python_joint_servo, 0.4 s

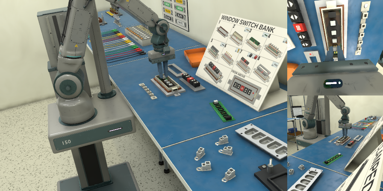R joints -81 17 19 119 -7 46 100, 8 412 43, 0 0 -100, 6 -100 0, 13. Torso joints 401. Base. Camera 1250 28 601, -87 20 -45, 28 95 -12
arm.servo_j([-1.409, 0.289, 0.330, 2.075, -0.128, 0.798, 1.752])
arm.gripper.move(0.013)
torso.move(0.401)
base.move(0.000, 0.000, 0.000)

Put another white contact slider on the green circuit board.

arm.servo_j([-1.285, 0.296, 0.285, 1.982, -0.105, 0.879, 1.610])
arm.gripper.move(0.007)
